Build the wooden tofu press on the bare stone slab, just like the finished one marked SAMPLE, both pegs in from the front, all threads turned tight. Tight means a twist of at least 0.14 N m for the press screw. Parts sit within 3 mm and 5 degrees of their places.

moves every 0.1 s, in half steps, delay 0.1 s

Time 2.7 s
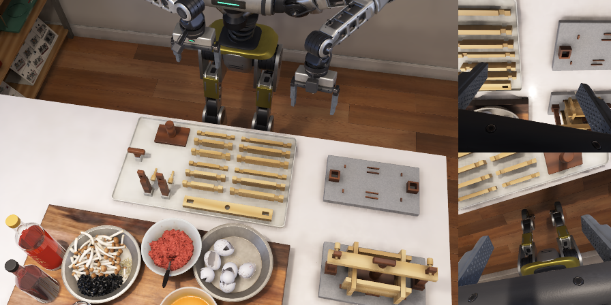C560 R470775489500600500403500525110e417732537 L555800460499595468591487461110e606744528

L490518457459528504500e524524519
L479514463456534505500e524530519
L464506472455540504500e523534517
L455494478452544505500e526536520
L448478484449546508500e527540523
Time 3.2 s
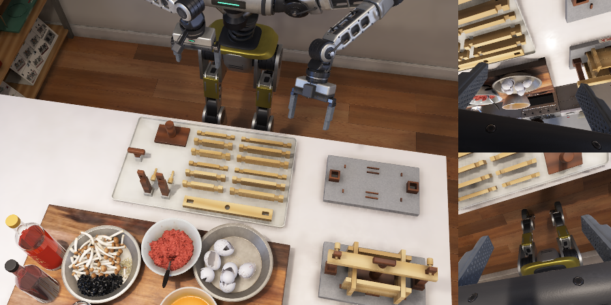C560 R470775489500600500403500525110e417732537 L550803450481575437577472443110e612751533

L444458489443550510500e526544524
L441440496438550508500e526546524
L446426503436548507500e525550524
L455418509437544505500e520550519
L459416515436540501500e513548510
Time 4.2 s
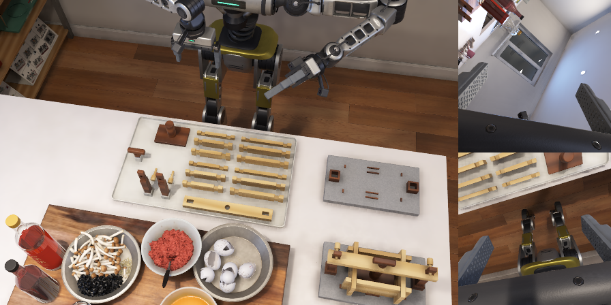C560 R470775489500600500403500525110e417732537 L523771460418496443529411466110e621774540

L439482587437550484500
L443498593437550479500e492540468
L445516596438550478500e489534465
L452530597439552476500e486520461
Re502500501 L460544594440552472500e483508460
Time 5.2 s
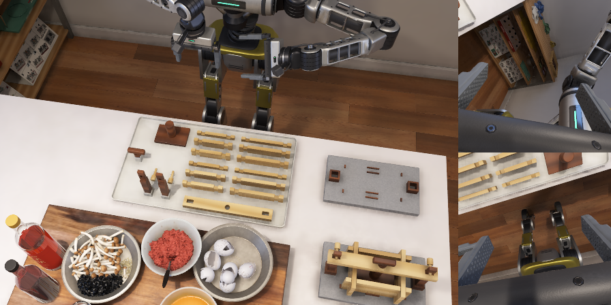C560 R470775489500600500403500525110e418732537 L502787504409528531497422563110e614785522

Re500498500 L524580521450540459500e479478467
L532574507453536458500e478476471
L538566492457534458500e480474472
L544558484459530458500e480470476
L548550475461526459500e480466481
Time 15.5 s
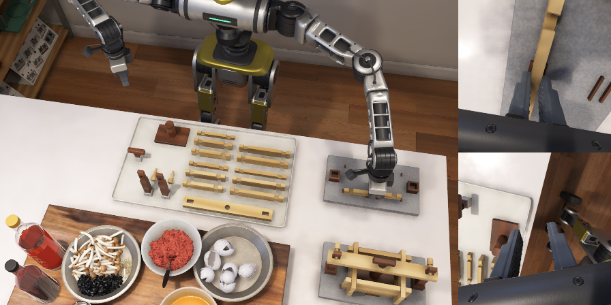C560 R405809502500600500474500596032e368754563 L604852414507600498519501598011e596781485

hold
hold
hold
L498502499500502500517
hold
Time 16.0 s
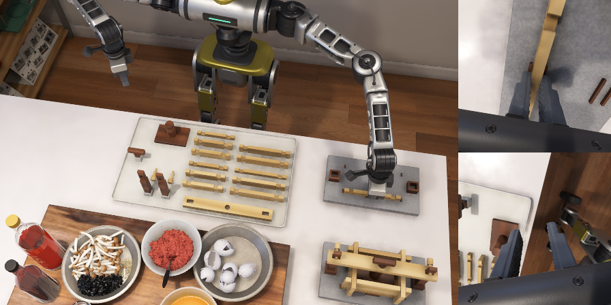C560 R405809502500600500474500596032e368754563 L604854414507600498519500598011e596782485

hold
hold
L500486500
L500460500
L482442505
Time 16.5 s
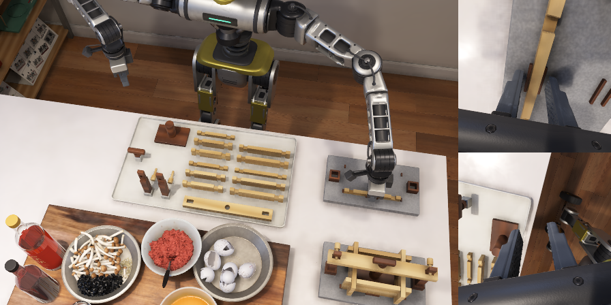C560 R405809502500600500474500596032e368754563 L604853414507600498520500598028e596782485

L451444514500500500503
L421460521502500501500
L406482525501500503500
L401498527
L399502528501500503500e497494497
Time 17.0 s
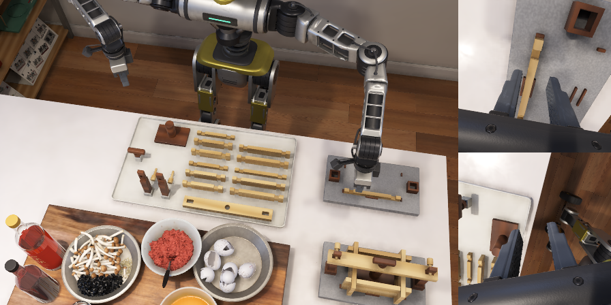C560 R405809502500600500474500596032e368754563 L589842418506600498520500598031e599778489

L395500527503500503500e491490490
L395500527e485488485
L397502527500500504500
L397502527500500504500
L399502528
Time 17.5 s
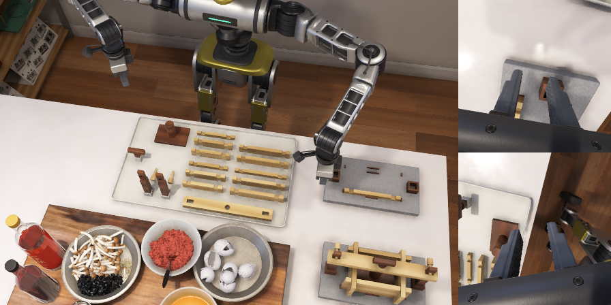C560 R405809502500600500474500596032e368754563 L562842425504600499520500598031e597776487

L397500527501500503500
L397500527
L399500528500500504500
L399504528e455490468
L399508526503500503500
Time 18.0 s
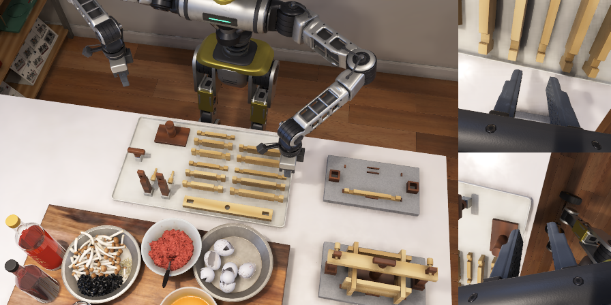C560 R405809502500600500474500596032e368754563 L535842433502600499519500598031e588775479

L414516522
L443526517501500503500
L470526509
hold
L498504499
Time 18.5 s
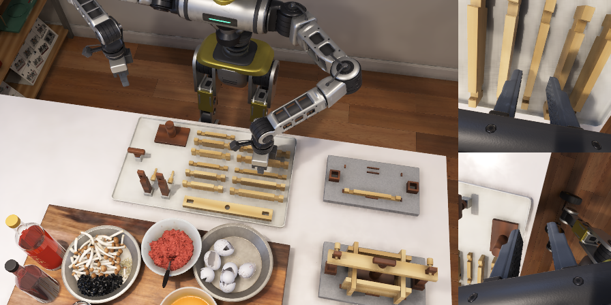C560 R405809502500600500474500596032e368754564 L516847438500600500519500598031e577775472

L500500500
hold
L500512500
L500536500
L499552502
L500552500
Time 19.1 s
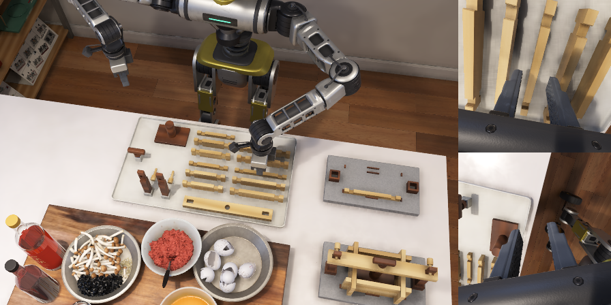C560 R405809502500600500474500596032e368754564 L516851438500600500519500598031e577777471

L500536500
L500518500
hold
hold
L500498500500500500469
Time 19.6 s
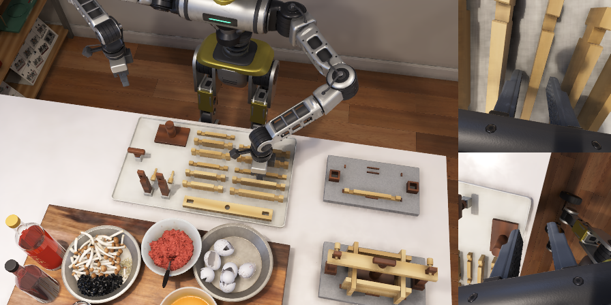C560 R405809502500600500474500596032e368754564 L516859438500600500519500598031e576780471

hold
hold
hold
hold
hold
L500472500
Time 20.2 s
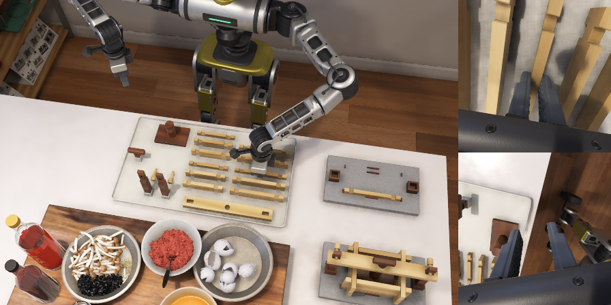C560 R405809502500600500474500596032e368754564 L516858438500600500519500598011e576780471

L504442500
L524422500e526464516
L550424500e543466527
L579448499499500497500e558482538
L600478500e568498549
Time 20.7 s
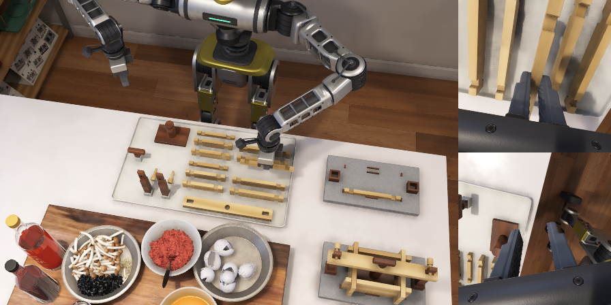C560 R405809502500600500474500596032e368754563 L523843438500600500519500598011e581774474

L610494497
L612498498501500498500
L612498498500500496500
L609500499
L609500499500500496500
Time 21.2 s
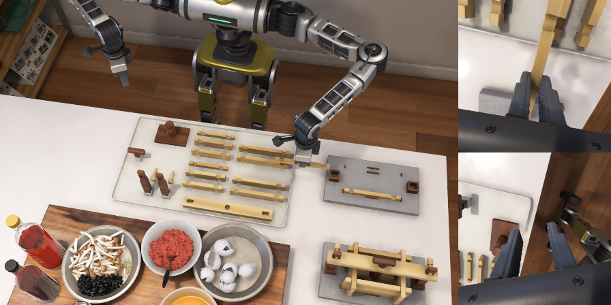C560 R405809502500600500474500596032e368754564 L552841438502600499519500598011e599776488

L610498497
L610498497499500497500
L611498500499500497500
L611500500500500496500
L610500497
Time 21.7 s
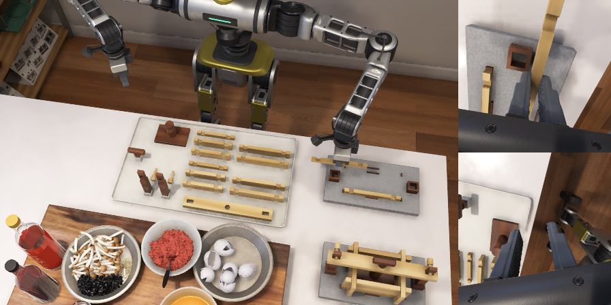C560 R405809502500600500474500596032e368754564 L582841437504600499520500598011e608779502

L608500497
L603504499499500497500
L581514500
L555522500
L524516500499500497500
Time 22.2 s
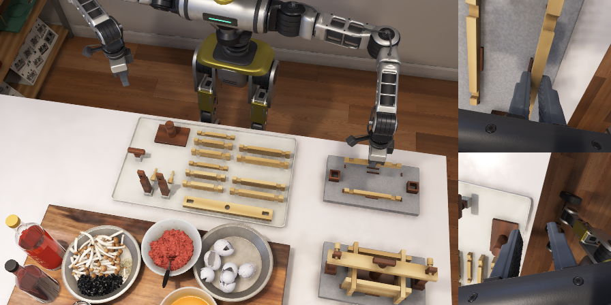C560 R406809502500600500474500596032e368754563 L607843437506600499520500598011e612781509

L506506501
hold
hold
L501510498
L501522498
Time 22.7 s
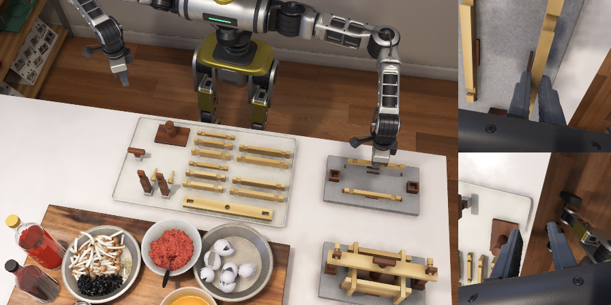C560 R405809502500600500474500596032e368754563 L609844437507600498520500598011e612782509

L500530500
L500532500
L500526500
L497520501
L496512500
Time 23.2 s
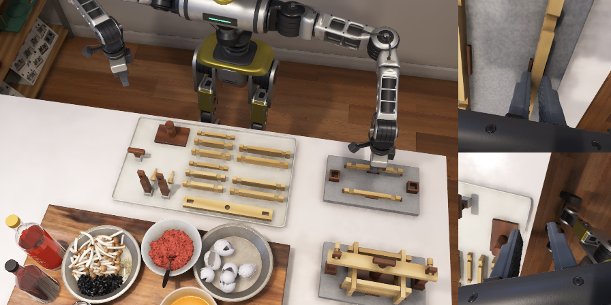C560 R405809502500600500474500596032e368754563 L609852437507600498520500598011e611782508

L497510501
L500510500
L500510500
hold
hold
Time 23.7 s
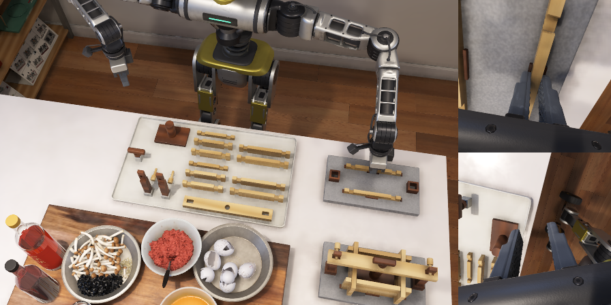C560 R405809502500600500474500596032e368754563 L608854437506600498519500598011e611782508

hold
L500502500501500498517
hold
hold
hold
L500484500
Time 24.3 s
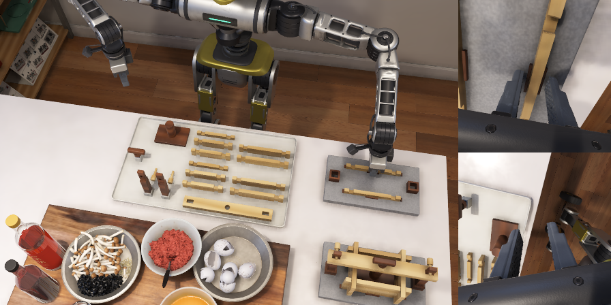C560 R405809502500600500474500596032e368754563 L608854437507600499519500598028e611782507

L497454501
L476440505
L442446514500500500503
L411466520
L396484525501500503500
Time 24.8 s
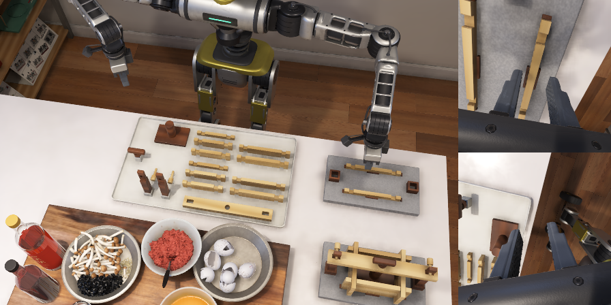C560 R405809502500600500474500596032e368754563 L600843439507600498520500598031e612782510

L391498525
L389502526501500503500
L387502525501500503500
L389502526
L389500526501500503500
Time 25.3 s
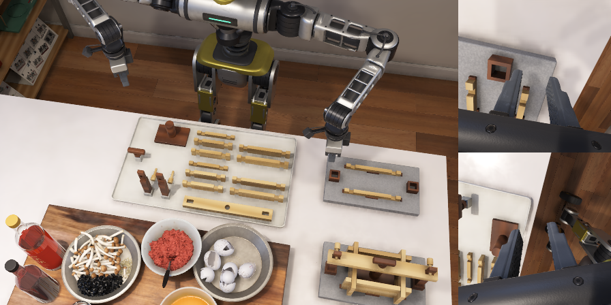C560 R405809502500600500474500596032e368754563 L571842446506600499520500598031e610781506

Re499500502 L389500526e471486451
L387500525501500503500
L388500523501500503500
L389502526
L389502526500500504500
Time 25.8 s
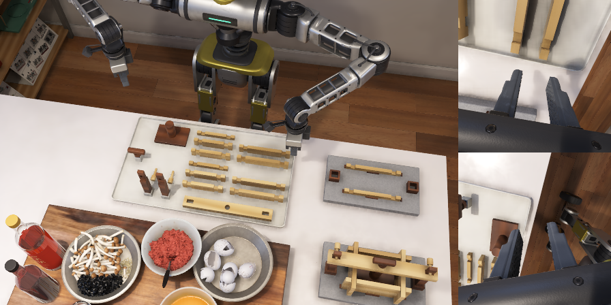C560 R405809502500600500474500596032e368754563 L541842452504600499520500598031e601778492

L389500526e434492437
L389500526e425488437
L389500524501500503500e419492441
L389502524e410496446
L389500524501500503500e403494452
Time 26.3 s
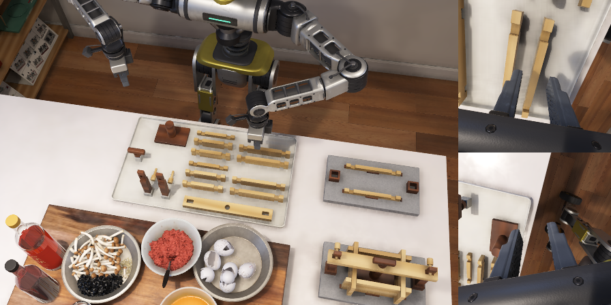C560 R405809502500600500474500596032e368754563 L512842459502600500519500598031e583776475

L389500526
L389500526500500504500
L391506525
L406516521
L435528515
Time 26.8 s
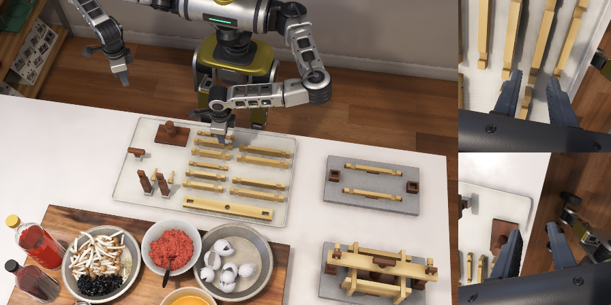C560 R405809502500600500474500596032e368754564 L482843466501600500519500598031e556776464

L464526508499500502500
L488514503
hold
hold
hold
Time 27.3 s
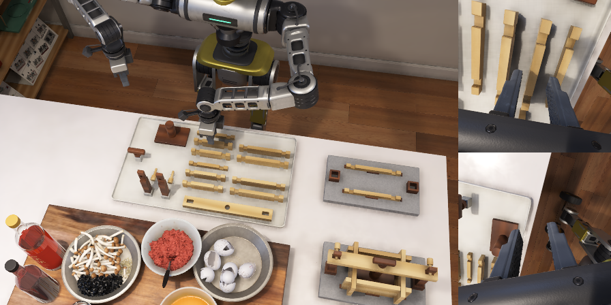C560 R405809502500600500474500596032e368754564 L476847467500600500519500598031e546779463

L501522498
L501542498
L500546500
L500538500
L502524501
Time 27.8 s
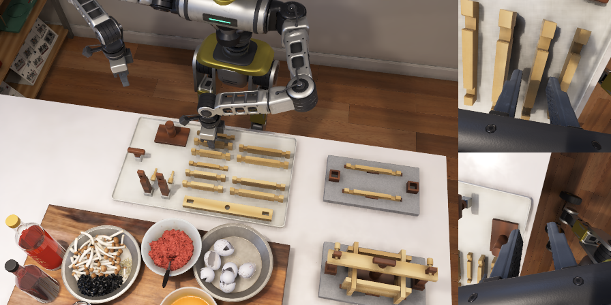C560 R405809502500600500474500596032e368754564 L476855467500600500519500598031e546783463

L500508500
hold
L500500500500500500469
hold
hold
hold
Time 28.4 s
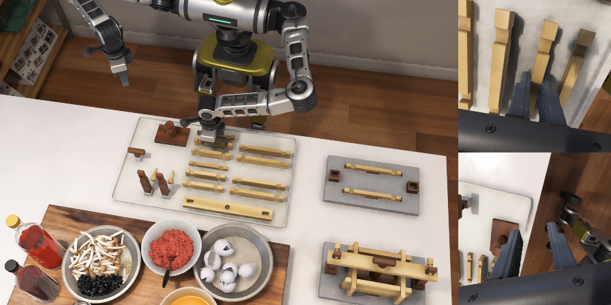C560 R405809502500600500474500596032e368754564 L476857467500600500519500598011e546784463

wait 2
L500470500
L505440498500498500500
L525420491500492500500
L550424485500484500500
L578450475500476500500e577468514
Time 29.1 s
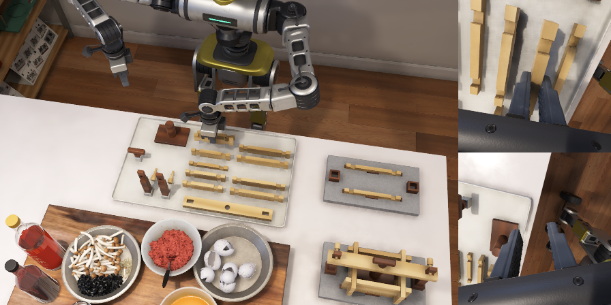C560 R405809502500600500474500596032e368754564 L478846467500600500517500599011e549779463

L598480470501470498500e595482522
L607496470501468498500e598494529
L607500468500468500500
L607500468500466500500
L607500468501466498500
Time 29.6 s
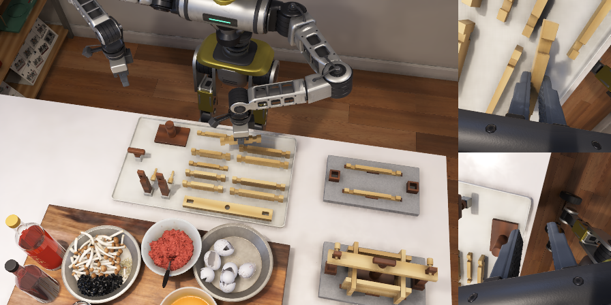C560 R405809502500600500474500596032e368754564 L503840459500600500491500600011e574775470

L606500467501468498500
L606500467501468498500
L607500468500468500500e565502556
L608500466500466500500
L606500465500466500500
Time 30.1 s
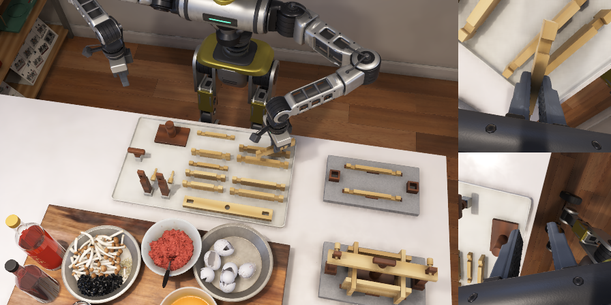C560 R405809502500600500474500596032e368754564 L531840450500600500461500592011e595777484

L606500467499468497500
L607500468499468497500
R500500500 L607500468500466500500
L607500468500466500500
L606500467501468498500
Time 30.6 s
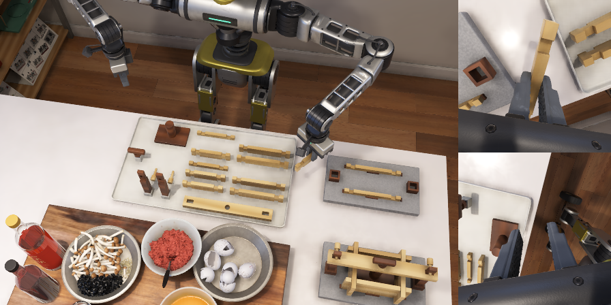C560 R405809502500600500474500596032e368754564 L560840442500600500435499576011e605779497

L606500467499468497500
L607500468498468499500
L607500468498468499500
L606500465500468500500
L606500465501466498500
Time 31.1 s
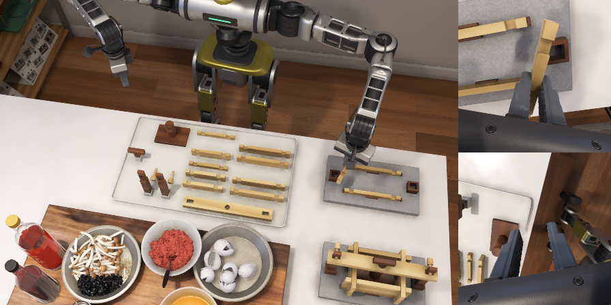C560 R405809502500600500474500596032e368754563 L585840434500600500417499556011e608781502

L606500467501466498500e485494478
L606502467498468499500e480492470
L599506468498470499500
L574518475499478497500
L545528482499486497500
